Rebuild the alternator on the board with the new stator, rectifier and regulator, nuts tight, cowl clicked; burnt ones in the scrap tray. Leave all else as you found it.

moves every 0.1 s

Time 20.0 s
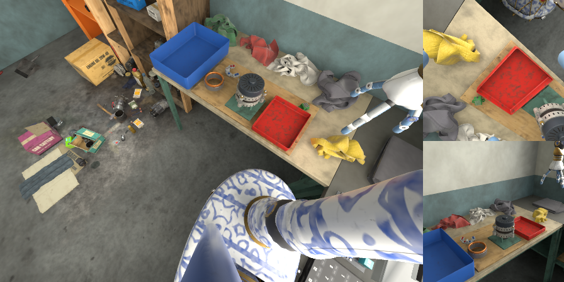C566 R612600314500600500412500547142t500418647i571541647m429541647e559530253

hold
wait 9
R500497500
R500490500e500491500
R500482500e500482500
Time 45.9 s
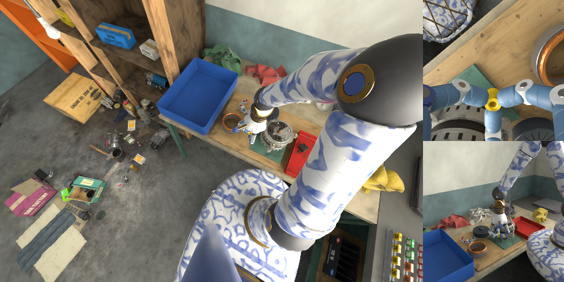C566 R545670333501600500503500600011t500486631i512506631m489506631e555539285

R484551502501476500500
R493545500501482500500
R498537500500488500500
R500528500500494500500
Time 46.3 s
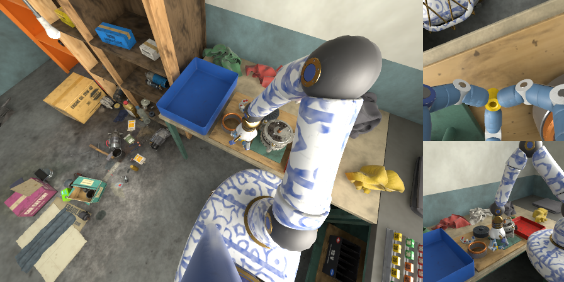C566 R542688333501600500480500598011t500486631i512506631m489506631e552550301

R500519500t500503498i494497496m506497496
R501509500t500501500i498499499m502499499
Rt500499500i501500500m499500500
Rt500499500i501501500m499501500
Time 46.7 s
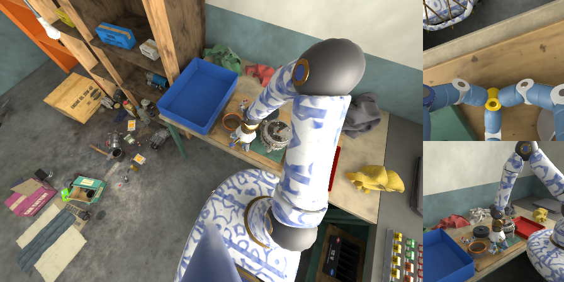C566 R542691333501600501479499598013t500485631i513507631m488507631e551553305

Rt500498500i501501500m498501500
Rt500498500i502501500m498501500
Rt500497500i503502500m497502500
Rm497502500
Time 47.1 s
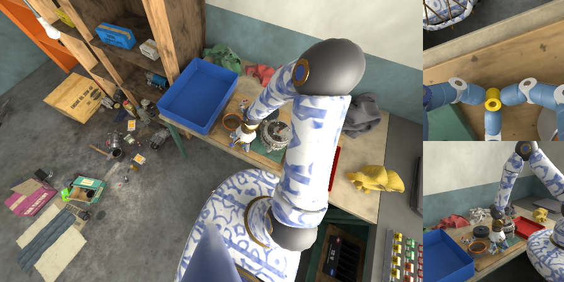C566 R543691333501600501479499598019t500482631i515508631m485508631e551553305

Rt500498501i502502501m497502501
Rt500498501i502501501
Ri502501501
R500499500m499501501
R500498500
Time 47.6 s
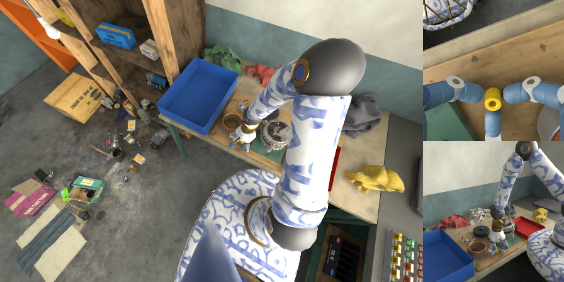C566 R543691333501600501479499598024t500480632i517510632m483510632e551553304

hold
R500499499
Ri500500501
hold
R500498500t500497500i502501500m497501500
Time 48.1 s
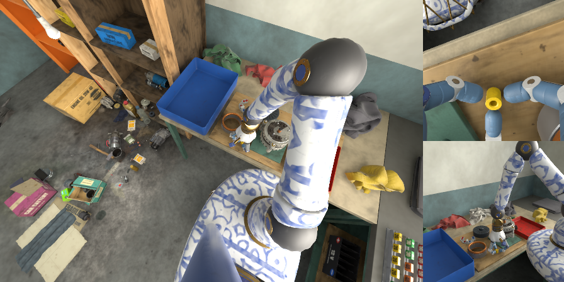C566 R543691333501600501479499598025t500479632i518510633m482510633e551553304

R500489500500499500500i503502500m497502500
R500477500501498500500
R500463500501496500500
R502454500501493499500
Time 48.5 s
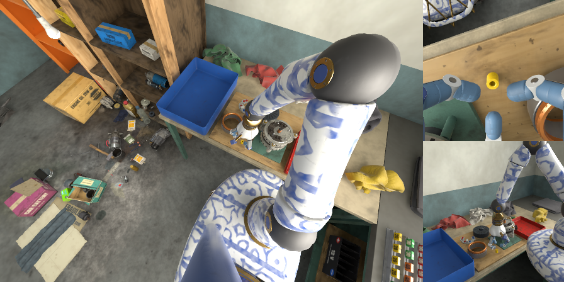C566 R542679333501600502475498597031t500477632i520512633m480512633e553546297

R509448501502489498500
R517446502503487498500
R530453504502487498500
R540464506502487498500
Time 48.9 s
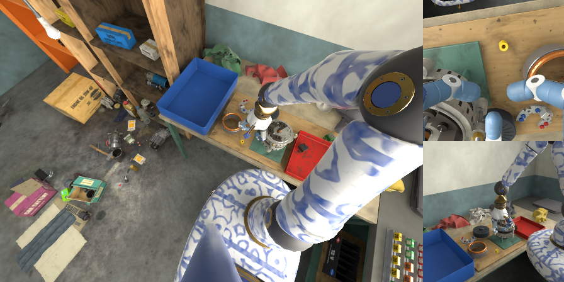C566 R552659335503600507458495591031t500477632i521512633m480512633e558536279

R543477507502489498500
R540486507502492498500
R533493506501495498500
R525496504500497499500
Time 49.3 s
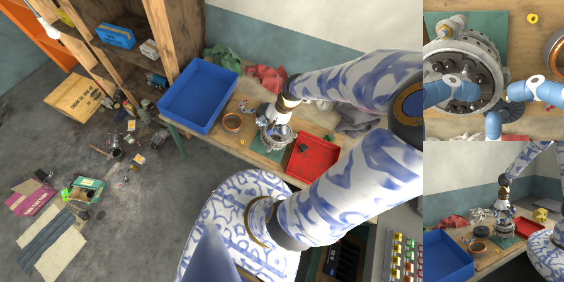C566 R567653337504599509448494585031t500477632i521512633m480512633e562534273

R514498502
hold
hold
hold
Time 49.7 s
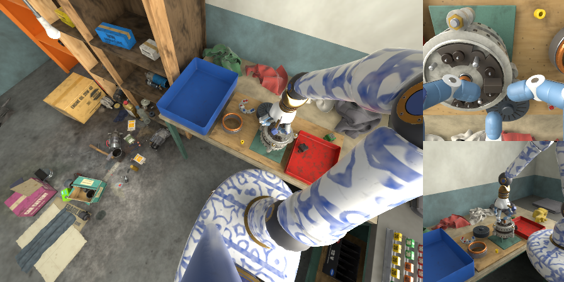C566 R570653338505599509448494585031t500477632i521512633m480512633e563534273

R500508500
R499515500500500499500
R499517500
R500513499t500504500i497498500m502498500
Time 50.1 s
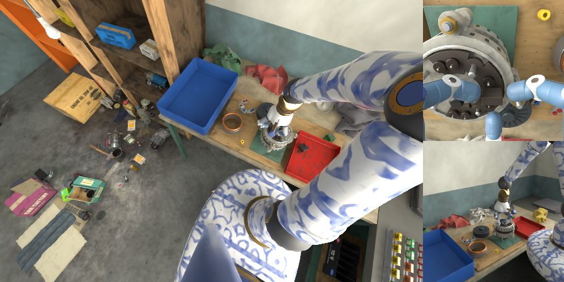C566 R569658338505599509448495585031t500477632i521512633m480512633e564536277

R500509499t500509500i493496500m507495500
R500505500t500506500i494497500m506497500
Rt500502498i496498497m504498497
Rt500506496i492495494m508496495
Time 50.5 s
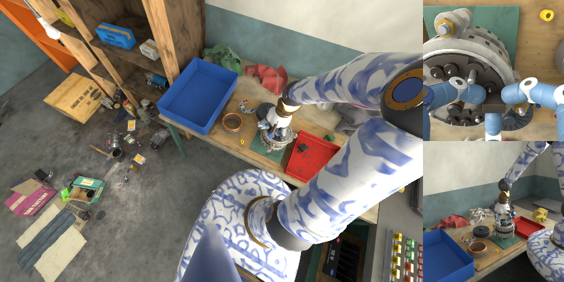C566 R570660338505599509447495585018t500482632i515509632m486508631e565537278

Rt500509495i490494492m510494493
Rt500507496i491495494m508496495
Rt500507496i490494494m508496495
R499499500t500508495i488493492m509495494
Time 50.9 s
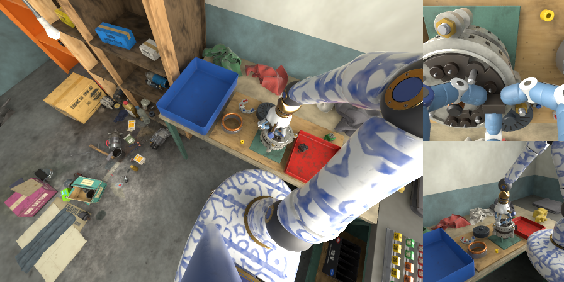C566 R570660338505599509447495585016t500484632i515508631m487507630e565537279

R499493500t500509495
R499486500
R499480500t500509494
R500479500
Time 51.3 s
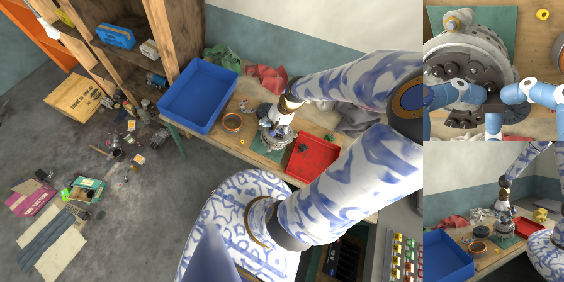C566 R569655338505599509447495585015t500484632i515508632m488507630e564535275

R500486500
Rt500507495i490494493m507496496
R500499500t500506496i491495494m505498497
R500499500t500507495i490494493m506497496
